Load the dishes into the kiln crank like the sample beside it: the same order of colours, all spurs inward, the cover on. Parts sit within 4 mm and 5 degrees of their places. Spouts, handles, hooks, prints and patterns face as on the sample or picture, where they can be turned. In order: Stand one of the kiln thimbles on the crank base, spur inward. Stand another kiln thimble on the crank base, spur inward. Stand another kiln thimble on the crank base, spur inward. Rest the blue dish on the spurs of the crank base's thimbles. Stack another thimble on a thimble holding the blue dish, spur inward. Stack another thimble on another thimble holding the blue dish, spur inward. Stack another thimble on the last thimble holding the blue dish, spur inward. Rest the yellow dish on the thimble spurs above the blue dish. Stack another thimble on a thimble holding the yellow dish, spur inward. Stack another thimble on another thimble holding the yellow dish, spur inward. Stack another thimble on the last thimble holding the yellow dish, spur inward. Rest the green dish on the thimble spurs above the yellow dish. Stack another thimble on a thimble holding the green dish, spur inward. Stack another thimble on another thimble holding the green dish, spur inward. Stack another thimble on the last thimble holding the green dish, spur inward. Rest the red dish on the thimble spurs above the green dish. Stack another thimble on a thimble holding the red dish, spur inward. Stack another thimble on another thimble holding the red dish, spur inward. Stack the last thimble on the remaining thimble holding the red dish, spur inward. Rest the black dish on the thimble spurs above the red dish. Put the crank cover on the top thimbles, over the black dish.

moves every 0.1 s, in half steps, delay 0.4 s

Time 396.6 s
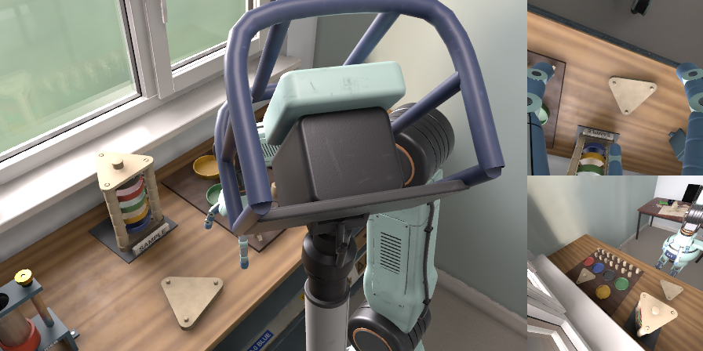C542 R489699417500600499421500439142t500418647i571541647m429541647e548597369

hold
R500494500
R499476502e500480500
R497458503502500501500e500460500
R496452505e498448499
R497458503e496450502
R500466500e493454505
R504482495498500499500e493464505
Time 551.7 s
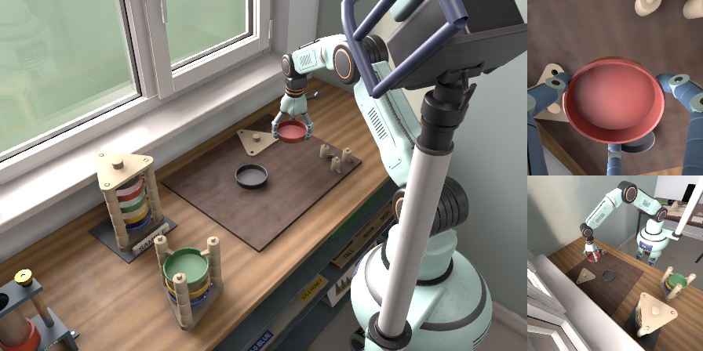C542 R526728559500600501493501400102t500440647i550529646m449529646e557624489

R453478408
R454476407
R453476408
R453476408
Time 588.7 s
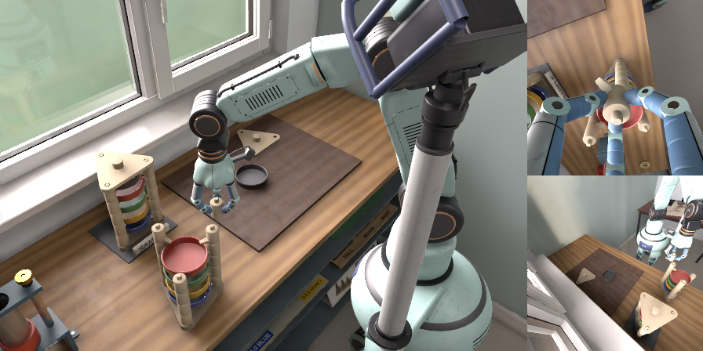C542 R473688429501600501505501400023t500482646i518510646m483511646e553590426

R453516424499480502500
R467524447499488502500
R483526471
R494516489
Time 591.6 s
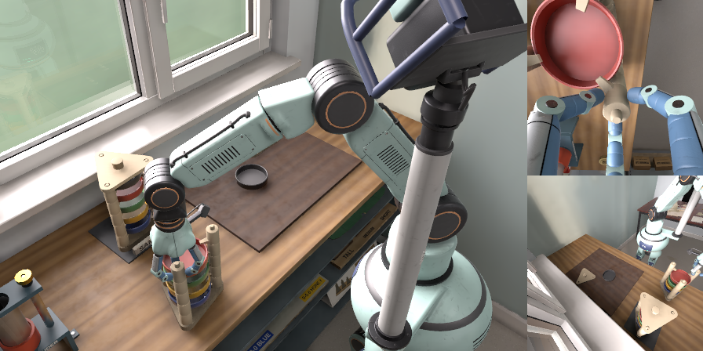C542 R455704398499600500532500405035t500476646i523513646m478513646e532604413

R529488600500506497500t500482500
R529498606501506498500t500491500m491505499
R531504604503506500500
R532506606503506500500
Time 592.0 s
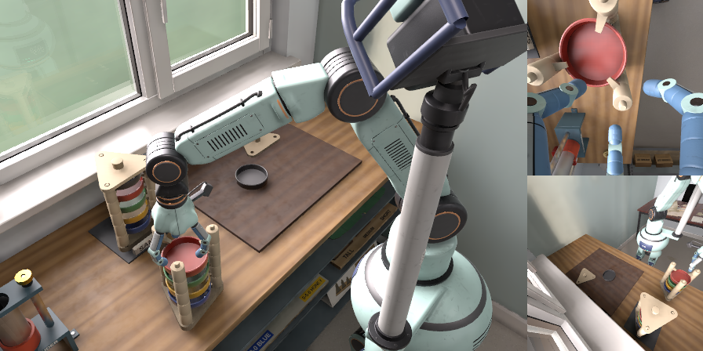C542 R457693406499600500531500405083t500450647i543525647m458524647e538599417

R531510604500504500500
R529514603500504500500
R529520603501506498500
R529526603501506498500
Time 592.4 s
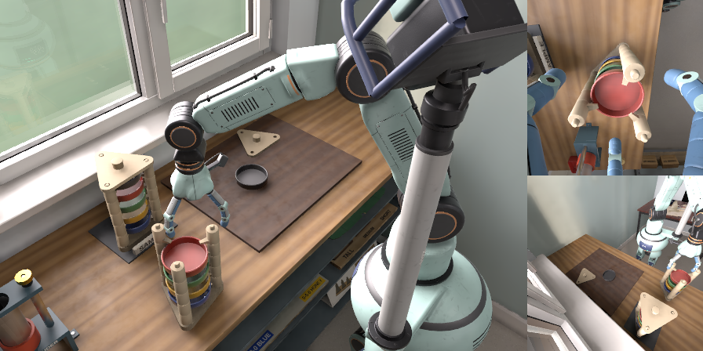C542 R463692425500600499527499404121t500431647i559534647m440534647e544595426

R529534600501506498500
R529538600503506500500
R529542597503506500500
R529546595501506498500
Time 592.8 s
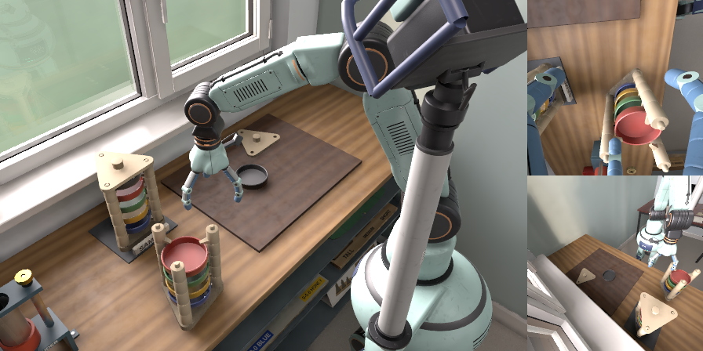C542 R470695451499600499523499403123t500431647i559535647m440535647e547595434

R527548593501506498500
R526550595502506501500
R529550595502506501500
R527548593503506500500
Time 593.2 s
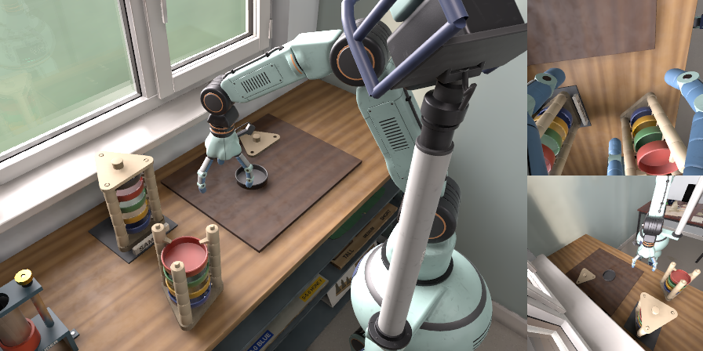C542 R477704473500600499519499402123t500431647i559535647m440535647e545598443

R528548592503506500500
R527550593501506498500
R527550596501506498500
R527552593502506501500
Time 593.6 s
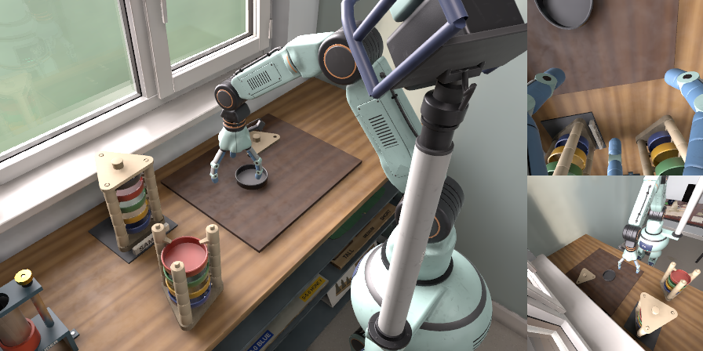C542 R483715494500600499514499401123t500431647i559535647m440535647e543604454

R525554583502504501500
R522556572503504500500
R515550550
R509538526
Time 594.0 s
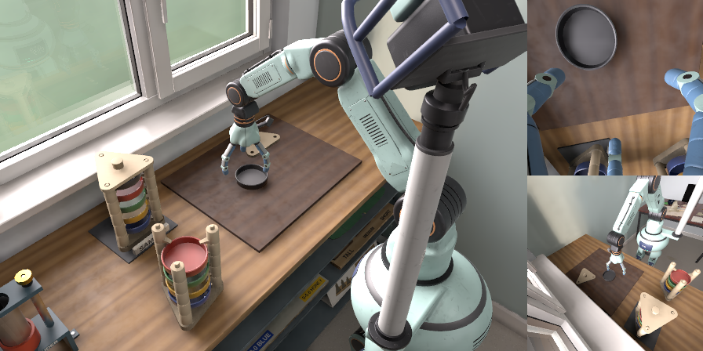C542 R489725515501600499510499400123t500431647i559535647m440535647e541613467

R505520510
R500506503
hold
hold
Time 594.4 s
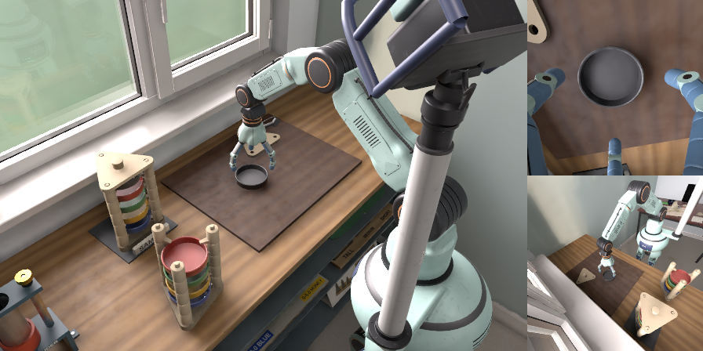C542 R494737531500600499507499400123t500431647i559535647m440535647e540624478

R495516496
R491536495
R493552496
R496558499t500506500i496497500m504498500
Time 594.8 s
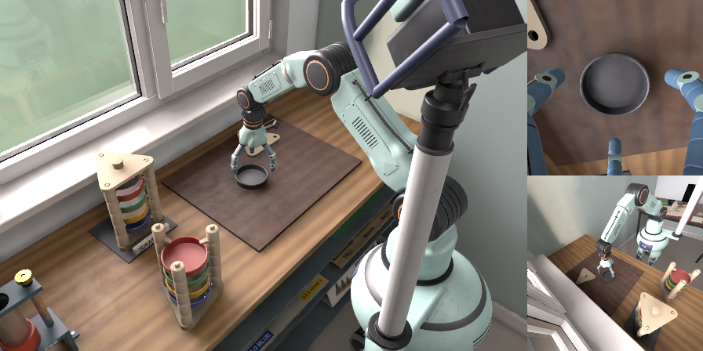C542 R494740532500600500507500400123t500431647i559535647m440535647e539626479

R500548500
R500536500i495497500m504498500
R500518500i495497500m504497500
Ri495497500m504497500
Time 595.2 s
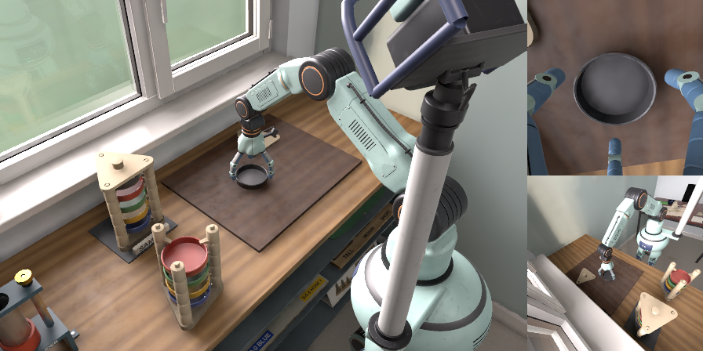C542 R493748531500600500507500400122t500431647i559535647m440535647e537630480

Rt500501499i495497500m504497500
Rt500503499i495497500m505498500
Rt500504500i495497500m505498500
Rt500504500i499500500m501500500
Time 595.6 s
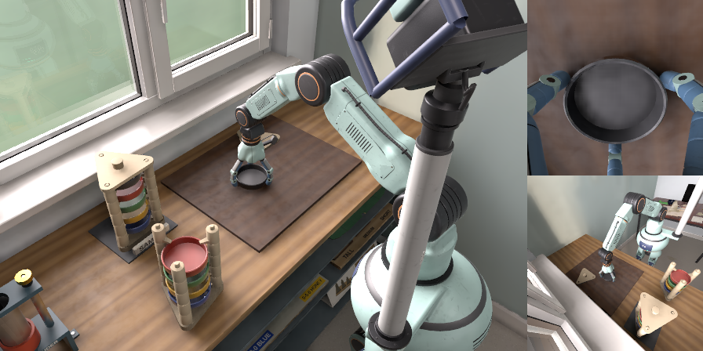C542 R493755531500600500507500400111t500436647i554531646m444532647e535635482

Rt500502500i496498500m504498500
Rt500506500i490495500m509495500
Rt500509501i485491500m515491500
Rt500510501i485491500m515491500
R500496500
R500480500
R501458498
R499432492m514493500
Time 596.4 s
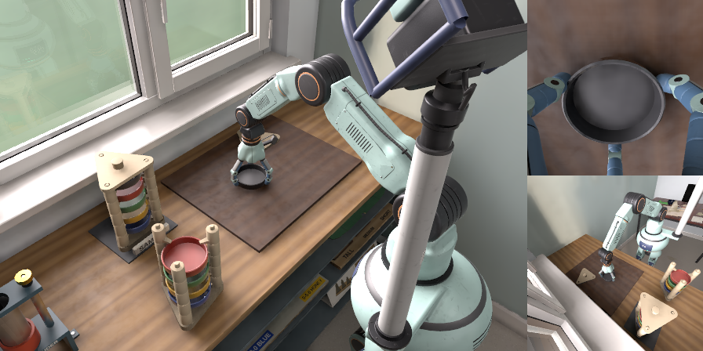C542 R493755531500600500507500400102t500440646i549528646m449529646e535635482

R495414482
R488410463
R482418442
R475428425499502502500
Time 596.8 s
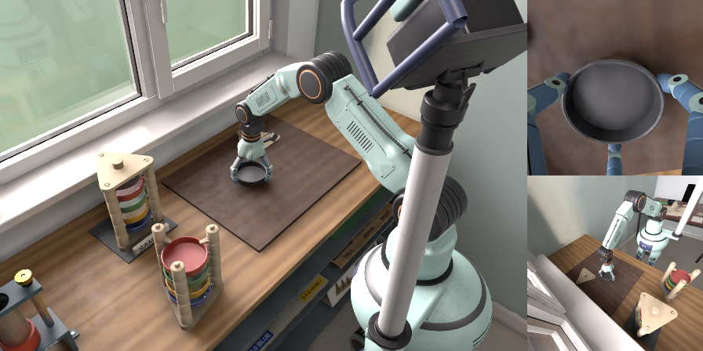C542 R493750531500600500507500400101t500439647i549528647m449529646e536632481

R474438418
R473442412498502499500
R472448411498502499500
R470450410
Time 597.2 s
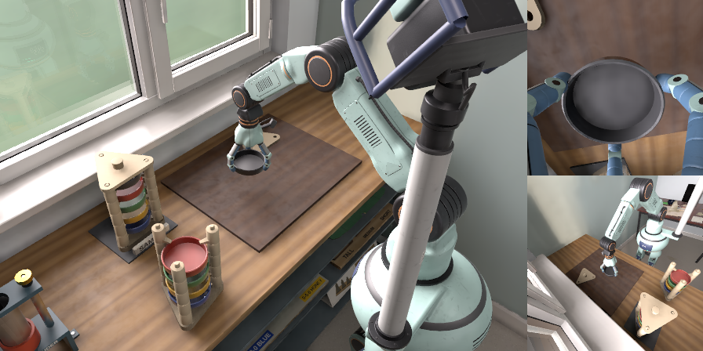C542 R490732523500600500507500400101t500439647i549528647m449529647e539619472

R470448410498502499500
R472448408
R472450408499502502500
R470448410499502502500
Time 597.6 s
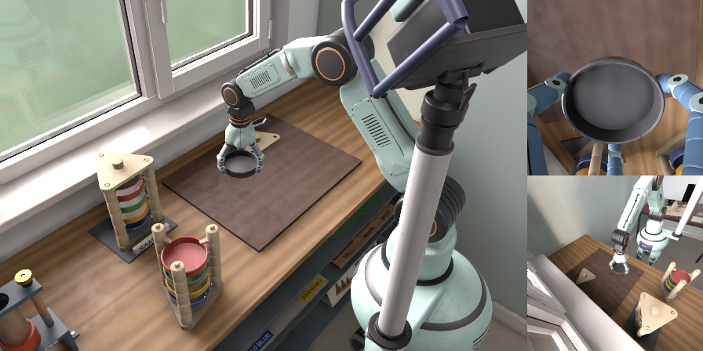C542 R485719505500600500505500400101t500439647i549528647m449529647e541608460

R472450411
R470454410498502499500
R470456407499504502500
R470460404
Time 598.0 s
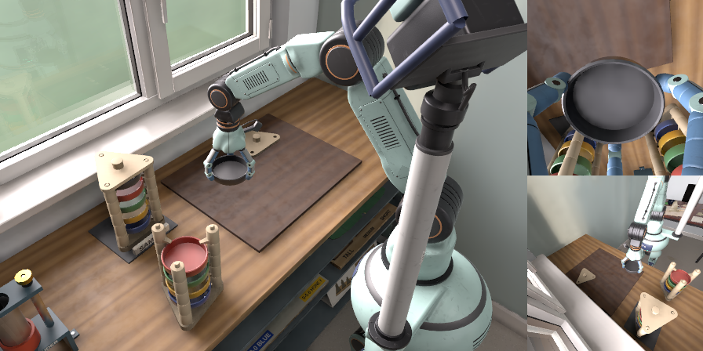C542 R478708484500600501503501400101t500439647i549528647m449529647e543601448

R470468404498502499500
R470474401498502499500
R470480401
R468486400499502502500
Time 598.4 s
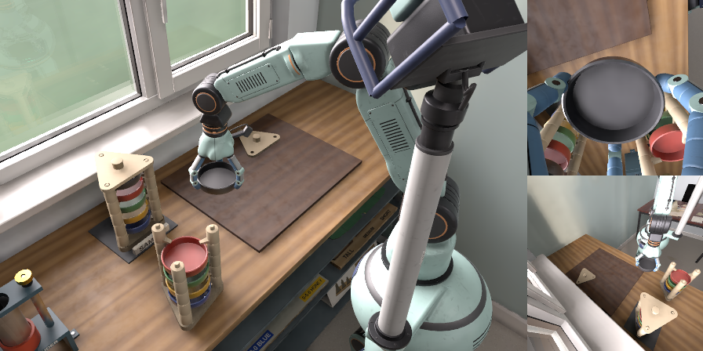C542 R472697464500600501501501400101t500439647i549528647m449529647e545596438

R468492400
R470498404
R472502411497502500500
R479508433
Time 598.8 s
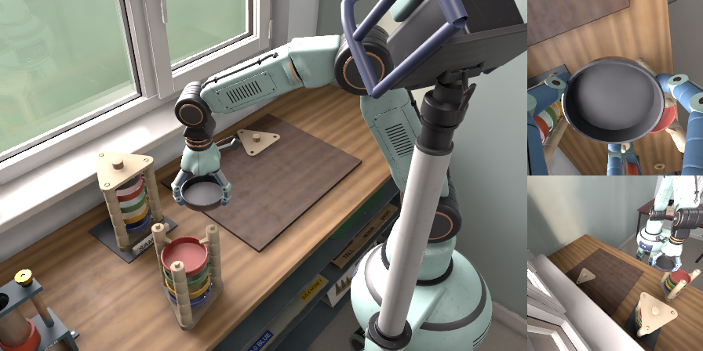C542 R465691443500600501500501400101t500439647i549528647m449529647e544596430

R488514463
R495508485
R498502496
Rt500510500i485493499m514491500
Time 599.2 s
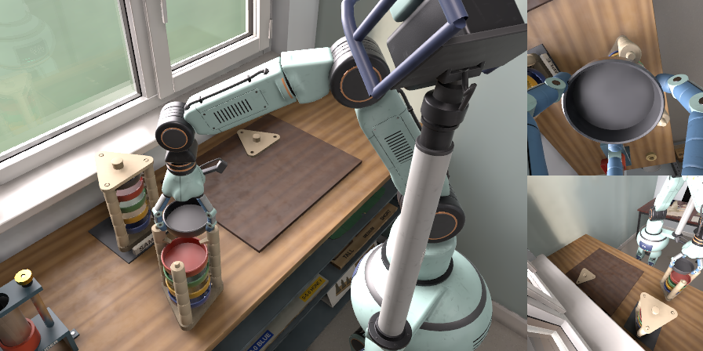C542 R458691421500600500498500400101t500439647i549528647m449529647e540598423

hold
R500502500
R498514499503500500500
R497528497504500498500
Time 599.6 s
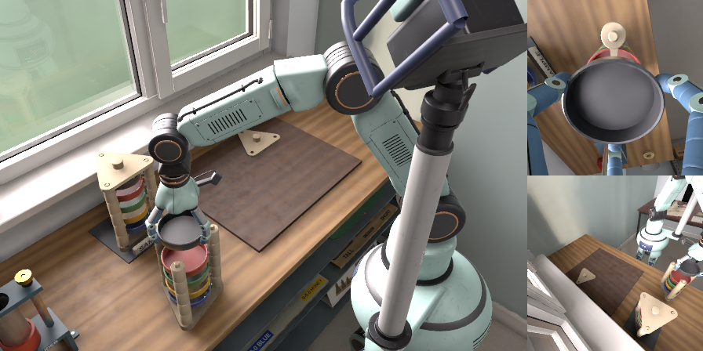C542 R457693416500600500498500400101t500439647i549528647m449529647e538599421

R497536497
R499540502i487491499m515492500
R502534501
R500526500
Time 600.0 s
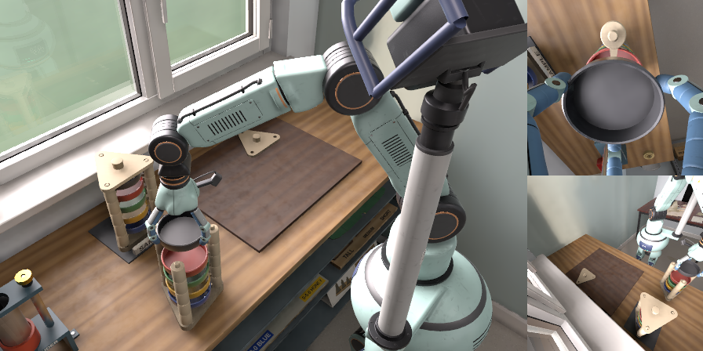C542 R456694416500600501498501400101t500440647i549528647m449528647e537600421

R500520500
R500516500
R500508500
R500502500
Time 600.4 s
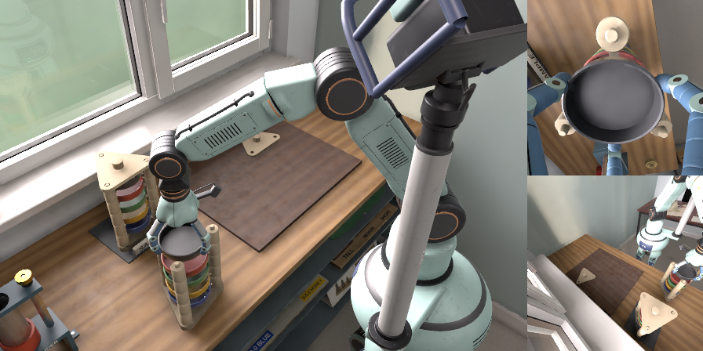C542 R456702416501600502498502400101t500440647i549528647m449529647e534602420

hold
hold
R500500500t500505500i493496500m507496500
Rt500501500i500500501m500500501
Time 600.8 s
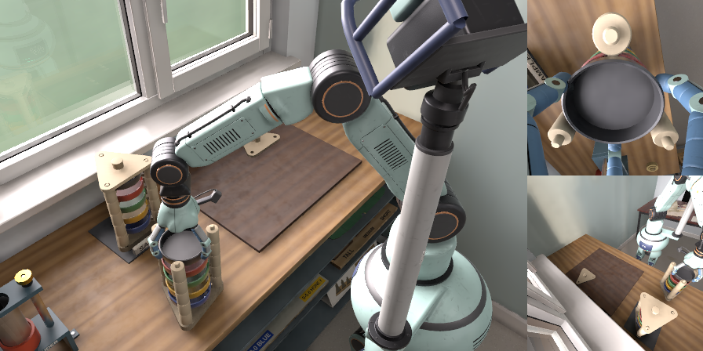C542 R456706416501600502498502400101t500439647i549528647m449529647e532603420

Rt500498500i502501500m498501500
Rt500496500i503502500m497502500
Rt500490500i510506500m491505500
Rt500492500m492505500
Rt500496500
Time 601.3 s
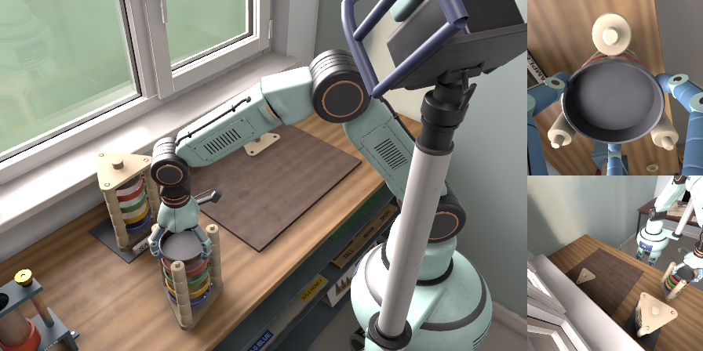C542 R456706416501600501498501400103t500439647i550528647m449529647e532603420

hold
Rt500501500
hold
R500490500
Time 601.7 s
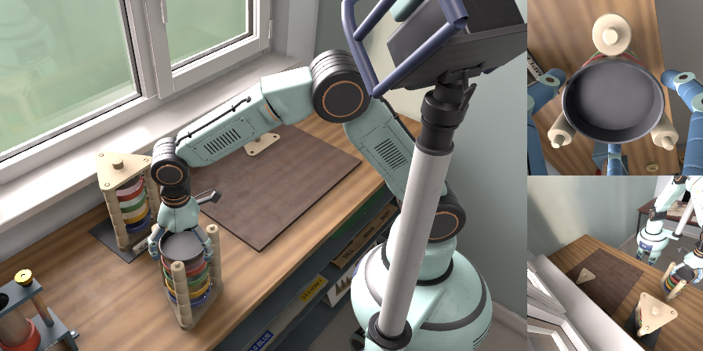C542 R456706416501600502498502400121t500430647i558533647m441533647e532603420

R500470500
R500452506
R503444518
R504452541t500512500i491495500m509495500
R506466572
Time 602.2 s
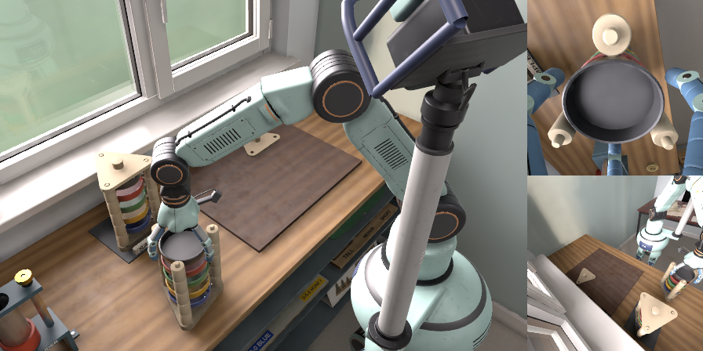C542 R456705416501600502498502400123t500430647i560534647m439535647e533603420

R507482594502502501500t500510500i491495500m509495500
R511496603t500505500i491495500m509495500
R511506608i490495500m510495500
R511514606t500504500i490495500m510495500
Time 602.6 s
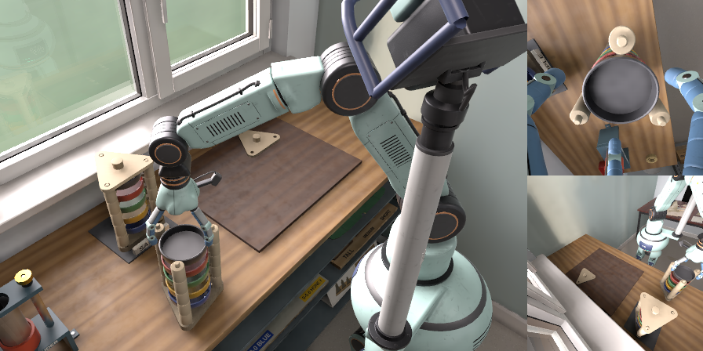C542 R456695419500600501498501400123t500431647i560534647m440535647e537600422

R509520604503502500500t500506500i490495500m510494500
R509524604t500508500i490494500m510494500
R509530604t500508500i490494500m510494500
R509532601503502503500t500511500i489494500m511494500
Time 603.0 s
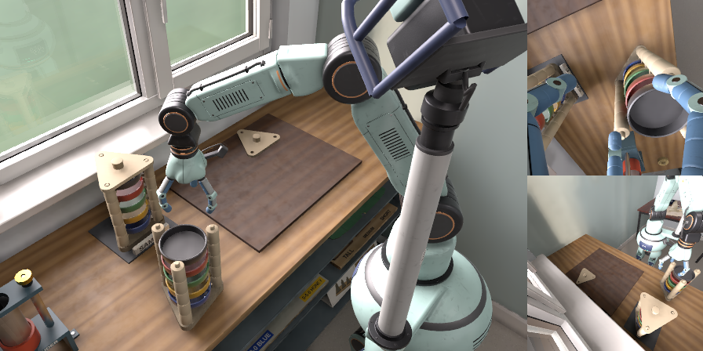C542 R459692442500600502497502400093t500444647i547527647m453527647e539599430

R509536601t500512500i490494500m510494500
R509538599t500512500i495497500m505497500
R511542600t500512500i496497500m504498500
R509542599503502500500t500503499i494496498m506496498
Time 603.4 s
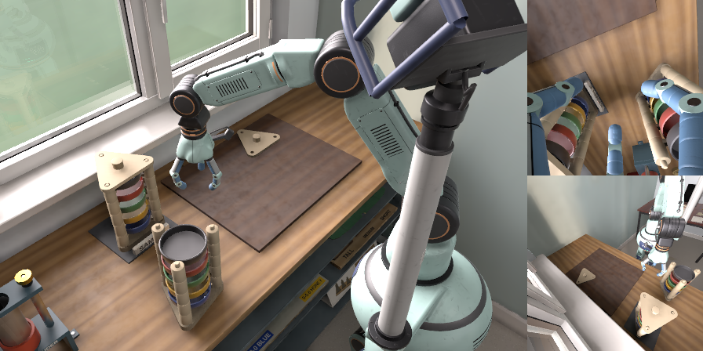C542 R461698465500600502497502400070t500452647i535520647m465520647e537602439

R510540597504502501500t500504500i498499500m502499500
R510540597t500503499i496498499m504498499
R510542597t500507499i494497498m506496498
R509542599502502501500t500502500i501501500m499501500
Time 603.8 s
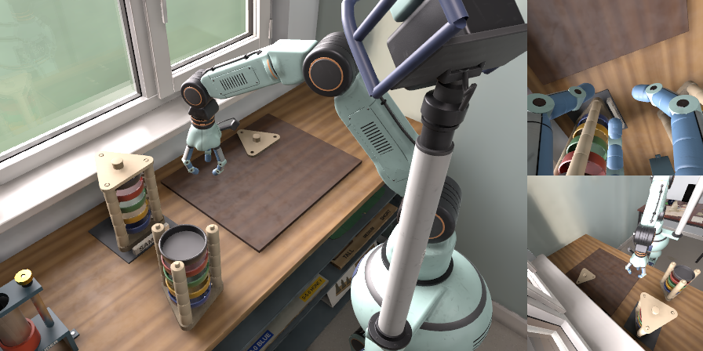C542 R463706488499600503496503400047t500467647i526515647m474515647e534608450

R511542600
R510540597503502503500t500498501
R509542599
R508542597
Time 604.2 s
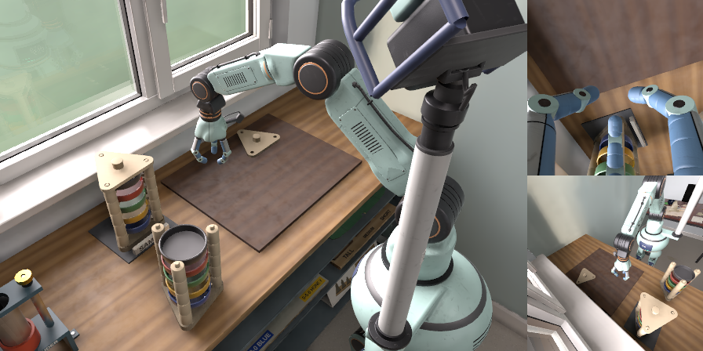C542 R465715509498600504495504400036t500472646i521512646m479512646e531618462

R509544596
R508542587504500501500
R507538570
R505532549502502501500
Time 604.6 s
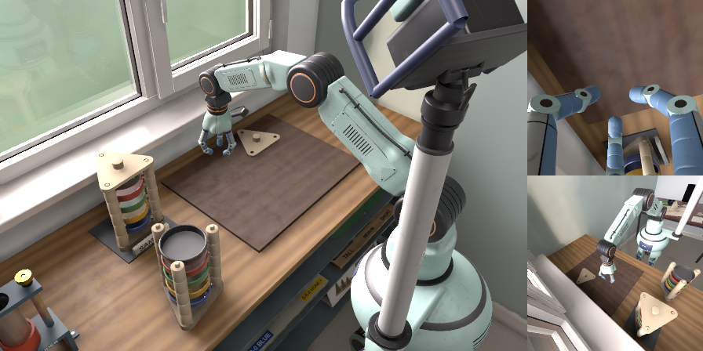C542 R467724531497600504493504400040t500472647i524514646m476514646e530632474

R502522525
R501510511
hold
hold
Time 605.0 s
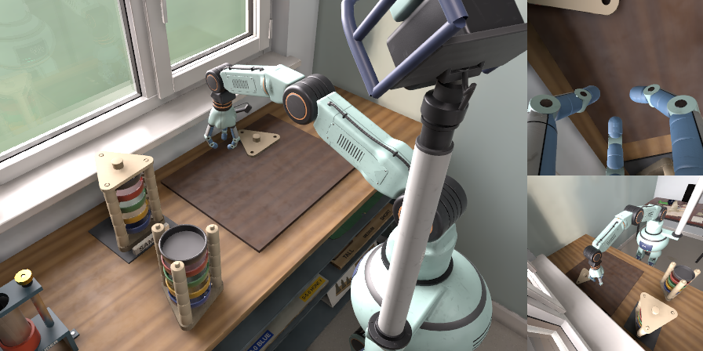C542 R469733550497600506493505400040t500472647i524514646m476514646e529651485

hold
B500499500
B500494500
B500488500
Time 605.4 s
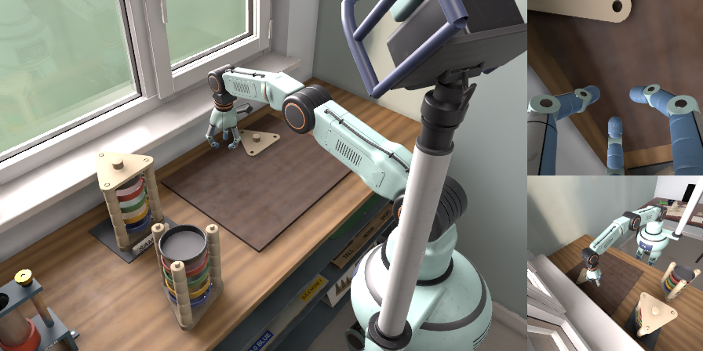C542 R469736553497600506493505400040t500472647i524514646m476514646e529658487

B500482500
R503500503 B500476500
B500472500
B500469500
